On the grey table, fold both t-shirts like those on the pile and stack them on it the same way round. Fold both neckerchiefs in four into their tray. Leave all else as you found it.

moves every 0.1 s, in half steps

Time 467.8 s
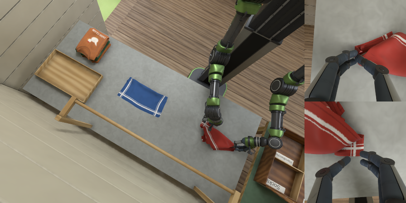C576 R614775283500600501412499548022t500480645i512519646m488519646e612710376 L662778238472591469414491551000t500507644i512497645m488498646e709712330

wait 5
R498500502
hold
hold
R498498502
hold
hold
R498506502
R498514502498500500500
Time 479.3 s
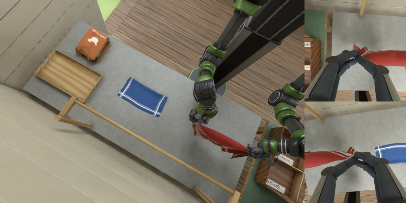C576 R565699276483594471414500551000t500496640i512506644m488506644e592699362 L635699235483594471414500552000t500507644i512497645m488498646e690698305

L500496502
hold
hold
hold
hold
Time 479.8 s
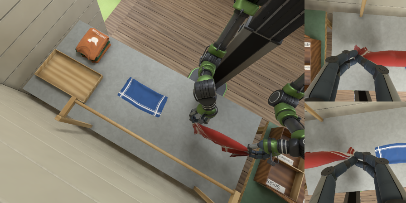C576 R565699276482594471414500551000t500496640i512506644m488506644e592699362 L635699235482594471414500552000t500507644i512497645m488498646e690698305

hold
hold
hold
L501498504
hold
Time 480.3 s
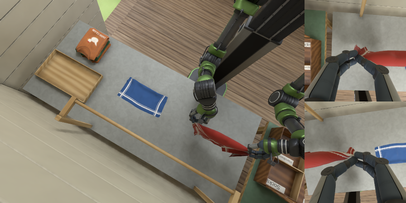C576 R565699276482594471414500551000t500496640i512506644m488506644e592699362 L635699235482594471414500552000t500507644i512497645m488498646e690698305

hold
hold
hold
L500498502
hold
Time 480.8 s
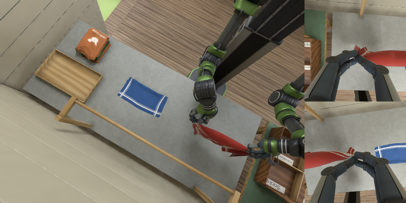C576 R565699276482594471414500551000t500496640i512506644m488506644e592699362 L635699235482594471414500552000t500507644i512497645m488498646e690698305

hold
hold
hold
hold
hold
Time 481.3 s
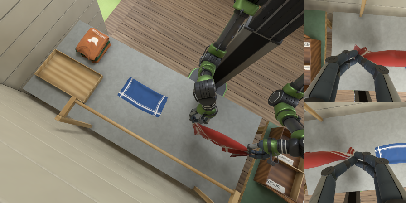C576 R565699276482594471414500551000t500496640i512506644m488506644e592699362 L634699235482594471414500552000t500507644i512497645m488498646e690698305

hold
hold
R500498500 L500498500
R494500491 L494502491
R487504482 L488504480
R481514475 L485512470498498500500
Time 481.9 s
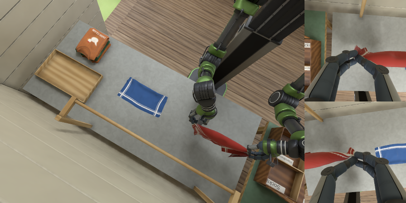C576 R564700274483594471414500551000t500496640i512506644m488506644e592698361 L634700233482594471414500552000t500507644i512497645m488498646e689697304

R481524475 L485522470
R492538491 L494540489
R506552513 L506552511
R520556533 L520556535
R528552548 L528552548
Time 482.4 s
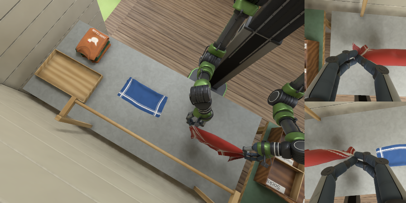C576 R564708274483594471414500551000t500496640i512506644m488506644e593700364 L633708233483594470414500551000t500507644i512497645m488498646e690699306

R534544557 L534546557
R537542561 L537542561
R537542561 L537542563
R537544561 L537542561
R536546559 L534546559
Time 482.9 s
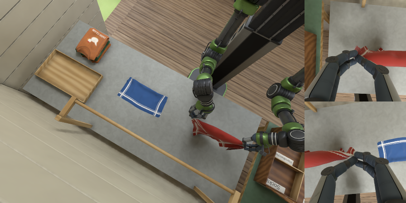C576 R570716285482594470414500551000t500496640i512506644m488506644e600707375 L640717244482594470414500551000t500507644i512497645m488498646e697707318

R534546559 L534548557
R534548557 L534550555
R532550555 L534552555
R531554553 L533554553
R531556553 L531556553
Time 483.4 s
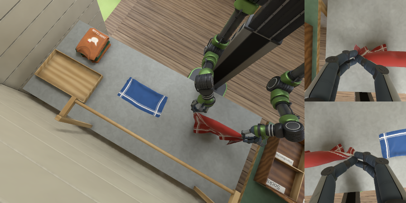C576 R576726296482594470414500551000t500496640i512506644m488506644e607713388 L646727254483594470414500551000t500507644i512497645m488498646e703712331

R531556553 L531556553
R533554553 L531554553
R531554552 L531554553
R531554552 L531554552
R531556552498502500500 L531556552498500500500
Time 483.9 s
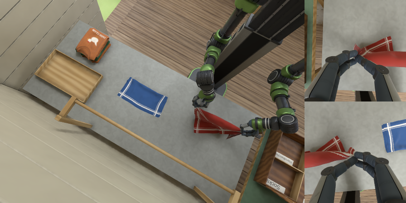C576 R582737305482594470414500551000t500496640i512506644m488506644e614715401 L652737264483594470414500551000t500507644i512497645m488498646e709715344

R531556553 L531556552
R531556553 L531556552496500503500
R531556552496500503500 L531556552
R531558552 L531558552
R531558552 L529558552
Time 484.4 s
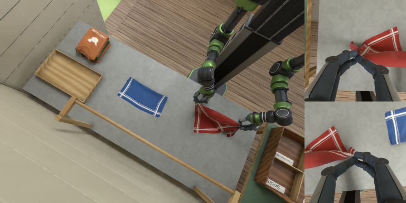C576 R588748315481593469414500552000t500496640i512506644m488506644e621715415 L658748273481593468414500551000t500507644i512497645m488498646e715716358

R529558552 L529558552498500500500
R529558552498500500500 L529558550
R529558550496500503500 L531558550496500503500
R531560550 L531560550496500503500
R530560548494500503500 L529562550494500503500
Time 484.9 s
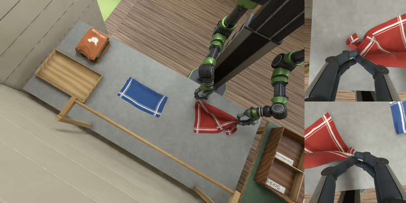C576 R594759324480593468414500552000t500496640i512506644m488506644e627713427 L663760282480592467414500551000t500507644i512497645m488498646e720714371

R530560548 L528562548
R528560548494500503500 L528562548494500503500
R528560548 L528560548
R529560550496500503500 L528558548494500503500
R529556550496500503500 L529556550
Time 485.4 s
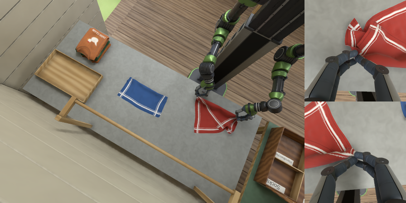C576 R599771333479591465414500552000t500496640i512506644m488506644e632710438 L668771291479591464414500551000t500507644i512497645m488498646e724711382

R529552550 L529552550
R528544548 L528546548
R525536540 L523534539
R520528533 L519526529
L511514518
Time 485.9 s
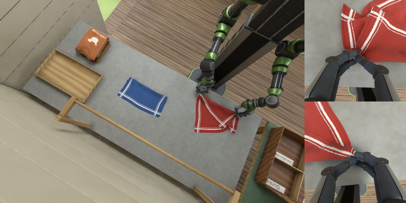C576 R604779341478591464414500552000t500496640i512506644m488506644e634707446 L673779299479590463414500551000t500507644i512497645m488498646e725708390

R506508511 L506508509
hold
hold
hold
hold
hold
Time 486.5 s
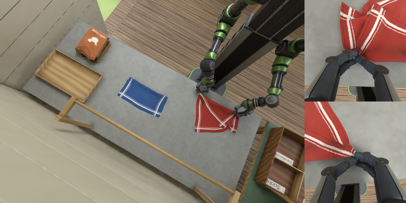C576 R604779342478591464414500552000t500496640i512506644m488506644e635706447 L673780300479591463414500551000t500507644i512497645m488498646e725708391

hold
L500500498
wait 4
Rt500511495i500490496m500490496 Lt500481489i500514492m500515491
R500498500t500499500i500500499m500500499 L500498500t500494496i500501497m500502496
R500496500502500500500t500486504i500511502m500512502 L500496500502502500500t500510501i500487501m500488500
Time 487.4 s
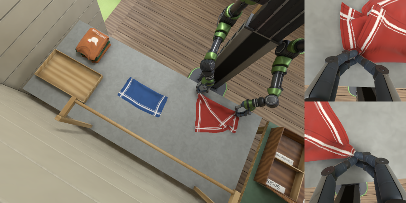C576 R604779342478591464414500552000t500496641i512506644m488506644e635706447 L673780299479591463414500551000t500507644i512497645m488497646e725708391

R500494500t500481505i500515503m500515503 L502492500t500516502i500485501m500481500
R500492500504500497500t500483504i500514503m500514503 L502492500504502497500t500518503i500482502m500480501
Rt500492501i500508501 L502492500504500497500t500509501i500490501m500489501
R498494500t500497500i500503500m500503500 L500494500504500497500
R498494500 L500494500
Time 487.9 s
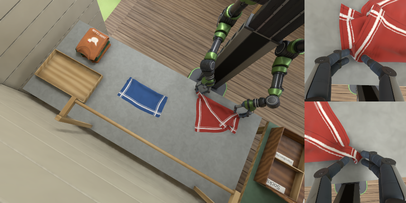C576 R604778342479592466414500552027t500477645i512522646m488521647e635706446 L674779299479592465414500551028t500523645i512479647m488478647e724708390

R498496500502498500500
L500498502502500500500
hold
R502500500500500500500
hold
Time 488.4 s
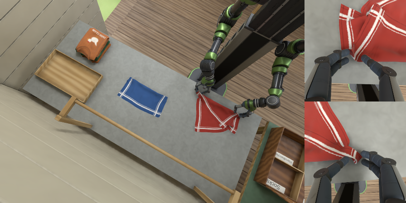C576 R604778342480592466414500551028t500477645i512522646m488522647e635707446 L674778300480592466414500552028t500523645i512478647m488478647e724708390

hold
R500500502
R500496502 L502496500
R498484500504500497500 L502484498502500498500
R498468498507500495500 L501468496505500495500
R495452495511500492500 L501454494511500492500
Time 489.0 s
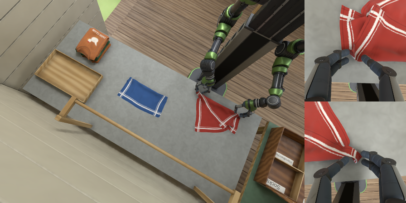C576 R604776342481592467414500551028t500477645i512522646m488522647e635707446 L674777300480592467414500552028t500523645i512478647m488478647e724708389

R494444491515500491500 L500446490515500491500
R493448481517496491500 L498454486517500491500
R492456465517492493500 L494466479515500491500
R490466441515486495500 L491478471513502492500
R490472418515484495500 L490486465513502492500
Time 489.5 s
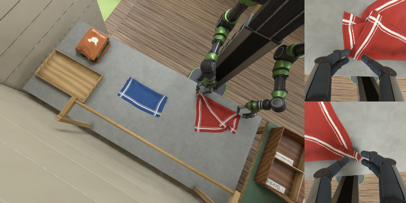C576 R603767338486596476412499548028t500477645i512522646m488522647e631710438 L673769297486596476414500552028t500523645i512478647m488478647e723711383

R491478398513484496500 L487490460511502492500
R493482386513484496500 L484492456511502492500
R493486377513484496500 L482494452511504492500
R493488375513484496500 L482494452513504492500
R494490379513484496500 L484496454511504492500
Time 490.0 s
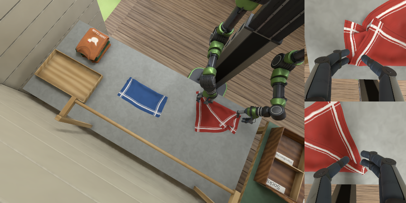C576 R601764317491598484408498538028t500477645i512522646m488522647e619716413 L670767288490598484416501553028t500523645i512478647m488478647e719714370

R493492386513484496500 L484496456511502492500
R494498392511484496500 L485500458511502494500
R495504397511484496500 L485502460511504494500
R495512401510484496500 L485508460509504494500
R496518403509484494500 L485512462509504494500
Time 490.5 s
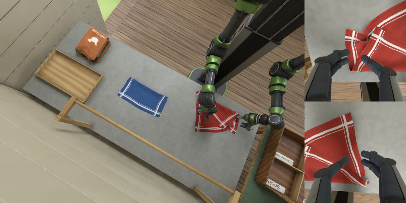C576 R600765295495600492404497528028t500477645i512522646m488522647e611713388 L667768280495599491417500555028t500523645i512478647m488478647e715716357

R496526403509484494500 L483518460509504494500
R496530403509484494500 L483520462509504494500
R497534409509484494500 L484522464509504494500
R498534417508486497500 L486522466507504495500
R499530433506488497500 L489520471507504495500
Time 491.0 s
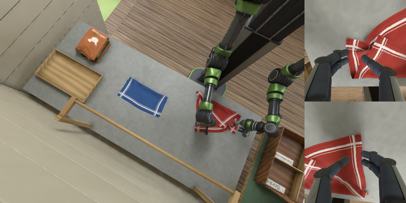C576 R599771277499600498402499518028t500477645i512522646m488522647e605703364 L665772273498600498418500557028t500523645i512478647m488478647e710715345

R499524449504492497500 L490514479
L494508489
R500506488
hold
hold
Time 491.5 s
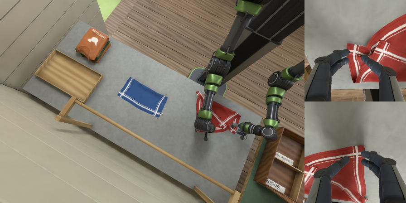C576 R599774270500600500401500514028t500477645i512522646m488522647e603697354 L663774270500600500419500559028t500523645i512478647m488478647e709715341

hold
R500498500
hold
hold
hold
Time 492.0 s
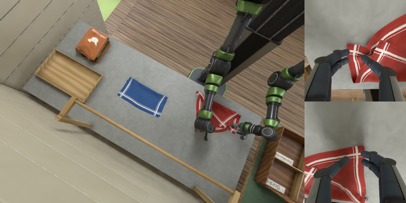C576 R599774270500600500401500514028t500477645i512522646m488522647e603696354 L663774270500600500419500558028t500523645i512478647m488478647e709715341

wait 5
R500508502500498500500 L501508504
R501518504 L501518504
R501526504 L501526504
R501530504 L500530502
R500530502 L500530502
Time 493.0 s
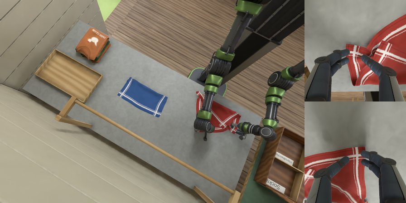C576 R599778270500600500401500513028t500477645i512522646m488522647e603695352 L663777270500600500419500558028t500523645i512478647m488478647e709715341

R501528504 L500530502500502500500
R500520502 L500522502
hold
L500504502500500500500
hold
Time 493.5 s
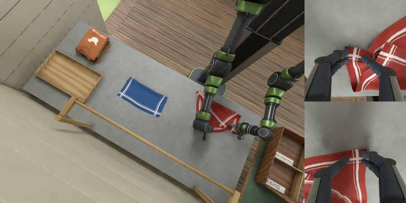C576 R599782270500600500401500513028t500477645i512522646m488522647e602694350 L663782270500600500419500559028t500523645i512478647m488478647e708714340

hold
L500500502
R501506504 L500506502
R501514504 L500510502
R501516504
R500514502 L500502502
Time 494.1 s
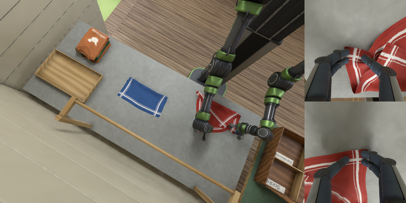C576 R599783270500600500401500513028t500477645i512522646m488521646e602693350 L663783270500600500419500559028t500523645i512478647m488478647e708714340

R500508502
Rt500501500i500499500m500499500 L500500502
R499506504t500505499i500496499m500496499 L498502502
R499504504t500506499m500495499 L498504502
Ri500496499
